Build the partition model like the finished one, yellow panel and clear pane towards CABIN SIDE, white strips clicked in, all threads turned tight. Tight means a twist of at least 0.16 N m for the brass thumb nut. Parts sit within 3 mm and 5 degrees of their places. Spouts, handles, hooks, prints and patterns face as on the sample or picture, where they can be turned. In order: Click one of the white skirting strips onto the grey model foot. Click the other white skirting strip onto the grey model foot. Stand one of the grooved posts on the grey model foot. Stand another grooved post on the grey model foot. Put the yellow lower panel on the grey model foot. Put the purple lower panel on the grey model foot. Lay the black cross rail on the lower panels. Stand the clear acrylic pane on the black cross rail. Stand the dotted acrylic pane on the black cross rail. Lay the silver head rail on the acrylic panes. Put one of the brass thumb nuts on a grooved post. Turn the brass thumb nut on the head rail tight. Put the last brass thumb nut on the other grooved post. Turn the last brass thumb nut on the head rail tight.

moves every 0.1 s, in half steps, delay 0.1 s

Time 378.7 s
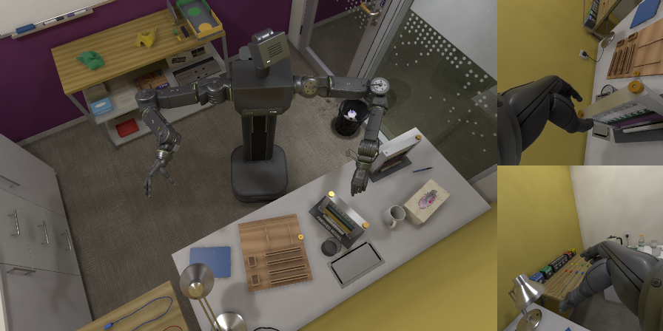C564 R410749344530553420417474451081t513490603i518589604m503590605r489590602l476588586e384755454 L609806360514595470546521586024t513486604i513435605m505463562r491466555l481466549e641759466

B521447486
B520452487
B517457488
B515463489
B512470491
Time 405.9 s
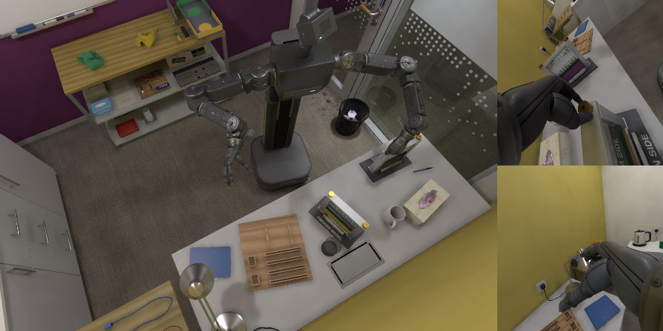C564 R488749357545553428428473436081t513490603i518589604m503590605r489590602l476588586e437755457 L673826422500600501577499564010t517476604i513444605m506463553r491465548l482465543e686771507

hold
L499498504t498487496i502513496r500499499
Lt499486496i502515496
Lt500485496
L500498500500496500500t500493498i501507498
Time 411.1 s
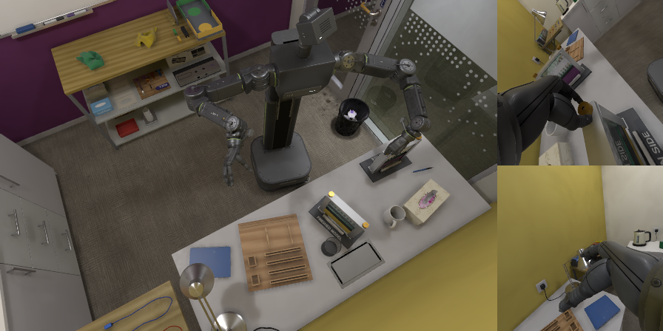C564 R488749357545553428428473436081t513490603i518589604m503590605r489590602l476588586e437755458 L673826422500600500579500562014t514479604i512442605m506462553r492464547l482465543e686772507

L499498504498376499500t500502500
L496498505497374500500
L493496502497374500500
L494496501496370502500
L500496497494364498500e498528470
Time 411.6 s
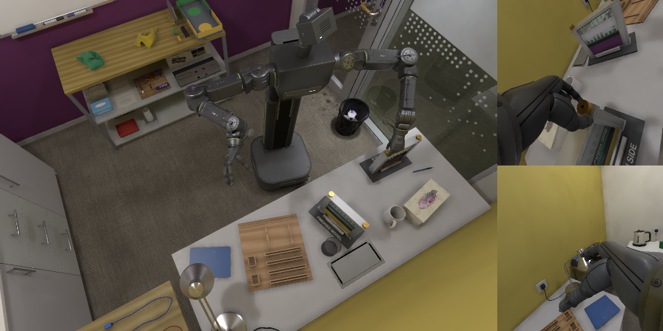C564 R488749357545553428428473436081t513490603i518589604m503590605r489590602l476588586e437755458 L673826423501600503507497600018t514481604i513440605m506462553r492464547l482465543e687764516

L503494497494370498500
L503492497494408498500
Li499500500m500501503r500500501l500501501
L502498501498482499500t499501500m500500505r500502505l500502505
Li500499500m500500506r500501504l500501504
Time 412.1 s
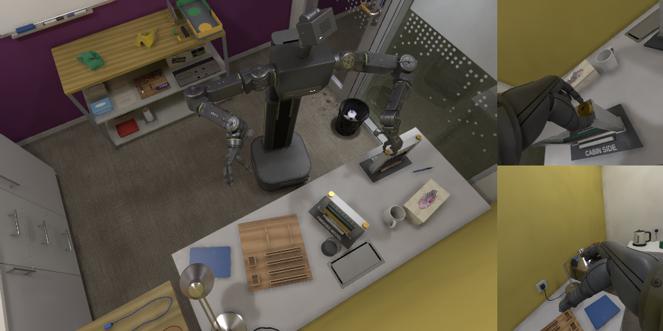C564 R488749356545553428428473436081t513490603i518589604m503590605r489590602l476588586e437755457 L673826422499600500436499577018t514481604i513440605m506463553r492464547l482465543e687770510

Lt499501500i500499500m500500505r500502504
Lt499500500i500501500m499500505r500501504l501501504
Lt499495500i500505500r500500504
Lm500500502
L500500503501502498500t500498500i500502500
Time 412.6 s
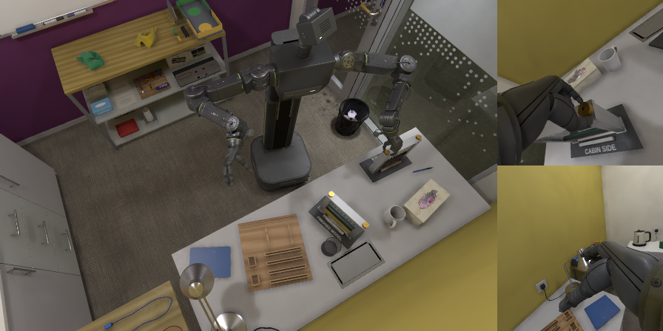C564 R488749357545553428428473436081t513490603i518589604m503590605r489590602l476588586e437755457 L673826422500600500434500575017t513481604i513440605m505463562r492467554l482468549e686770510

L500500503501506498500t501489497i502512497m500500499r500500499l500499499
L500498503500516500500t502477492i503523491m500500497r500500497l500500498
L502498501500530500500t503470487i505529486
L502498501500554500500t503472489i505527488m500500497r500500498l501500498
L500498503500578500500m500500497r500500498l501499498
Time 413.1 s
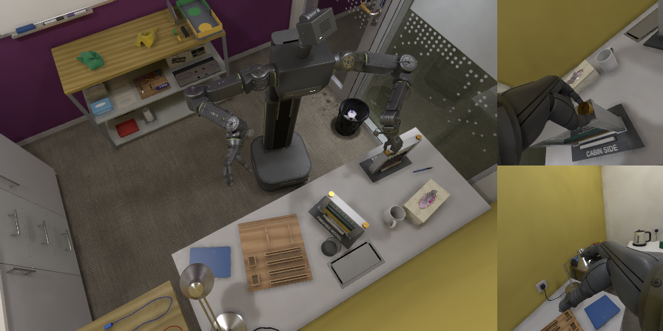C564 R488749357545553428428473436081t513490603i518589604m503590605r489590602l476588586e437755457 L673826422500600501441499580010t513477604i513445605m505463560r492466553l482467549e687769511

L500498503499596502500t502476491i504524490r500500498
L500498503499604502500t501480493i503520493m500500497r500500498l500500498
L502498501499606502500t501484495i501516495r500500498l500500498
L503498500497608500500t501486496i500514496m500500498r500500498
L503498500496608502500t501488497i500512496m500500498r500500498l500500498
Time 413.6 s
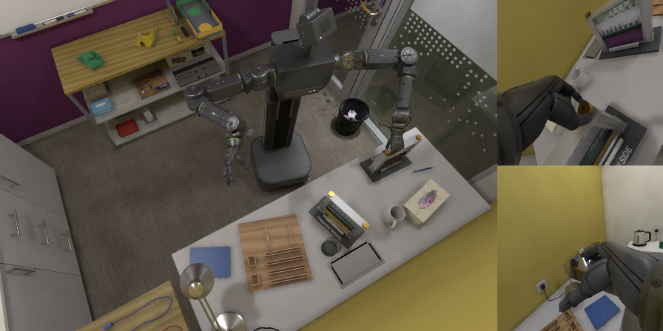C564 R488749357545553428428473436081t513490603i518589604m503590605r489590602l476588586e437755457 L673826422501600502501498600010t513477604i514445605m505463556r492466550l482467546e687764516

L501498498497610503500t500491498i501510497m500500498r500499498l500499498
L500498500497610503500t500493498i501508498m500499498
L500498500499610502500t499494498i501507498
L499498502499588502500i501508498r499499500l500499500
L497498500500554503500t499490498i502513497
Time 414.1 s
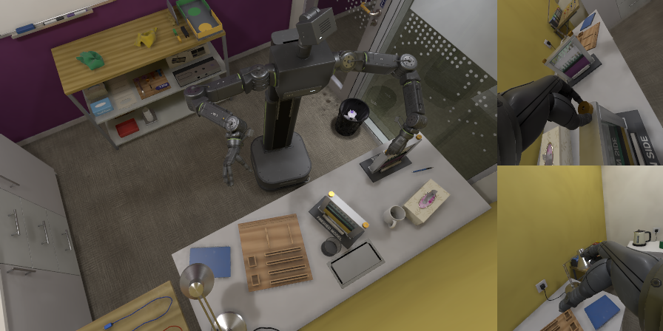C564 R488749357545553428428473436081t513490603i518589604m503590605r489590602l476588586e437755457 L673826422501600501571499570011t514477604i513444605m505462553r492465548l482466543e687770509

L497498503t500483495i503518494
L499498504500508500500t500479493i503521492
Lt500481494i503520493r500499499
Lt500484496i503516495l500500499
Lt499487496i502514496
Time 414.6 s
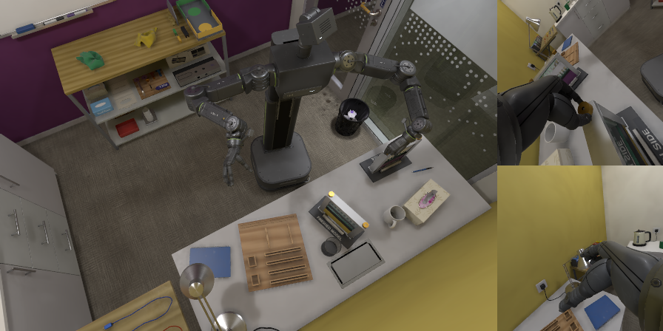C564 R488749357545553428428473436081t513490603i518589604m503590605r489590602l476588586e437755458 L673826422500600500586500551011t513476604i512445605m505462553r491464547l482465543e686773504

Lt499492498i501509498
L500498500500496500500t500498499i500503499l500500501
L499498502500490500500t500501500i500500499
L499498502500480500500t500501500i500499500
L500498503500464500500t500502500i500499500
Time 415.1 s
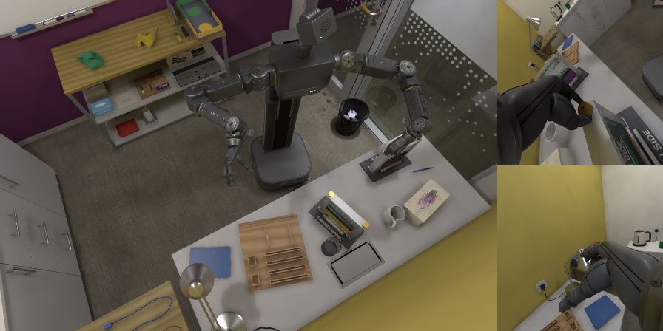C564 R488749357545553428428473436081t513490603i518589604m503590605r489590602l476588586e437755458 L673826422500600500585500553013t513478604i512443605m505462553r491464547l481465543e686773504

L502500504500430500500t500502500i500498500
L502500504501398498500t500503500i500497500
L500500503498378499500i500497500
L497498503497374500500
L493496502496376502500t500502500m500501504r500500502l501501502
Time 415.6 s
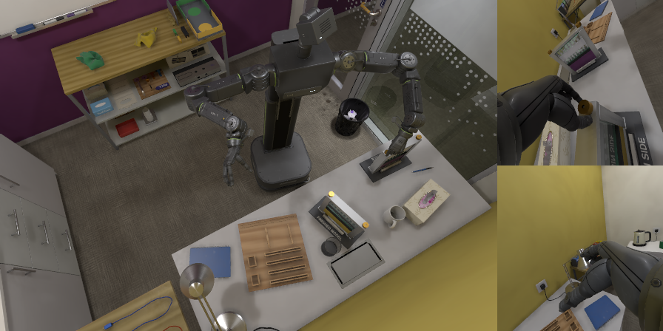C564 R488749357545553428428473436081t513490603i518589604m503590605r489590602l476588586e437755458 L674826422502600502547497588018t513481604i512439605m505462553r491464547l481465544e687767513

L494496501496376502500m500500505r500502505l500501503
L498496499496372499500m500500505r500503504l501502504
L501494498494366498500m500500505r500501504
L501494498494392498500m500501504r500500504l501501502e495540455
L503494500495434496500m500501503
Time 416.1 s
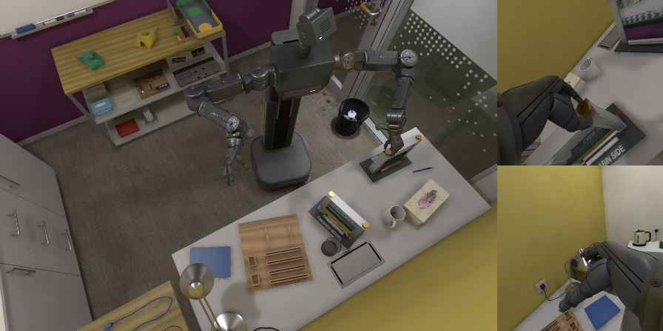C564 R488749357545553428428473436081t513490603i518589604m503590605r489590602l476588586e437755457 L673826422500600502468498595020t513483604i512438605m505463558r491466551l482467547e687767514

Lm500500502l500500501
Ll500500501
L500500503500498500500l500500501
hold
hold
